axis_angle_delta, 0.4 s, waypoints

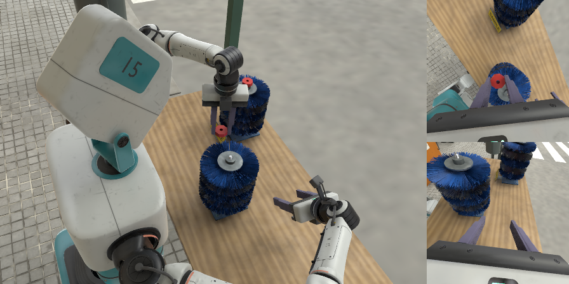R 540 -120 166, 6 70 -71, 100 -9 0, 72. L 420 124 292, 0 0 -100, 91 -41 0, 38. Base. Camera 15 -522 1078, 34 58 -74, 89 -45 6

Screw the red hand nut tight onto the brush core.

right position: 0.0 0.0 0.0
left position: -0.5 -7.6 -0.7; rotation: -0.02 -0.01 1.00 11.3; gripper: 2.8
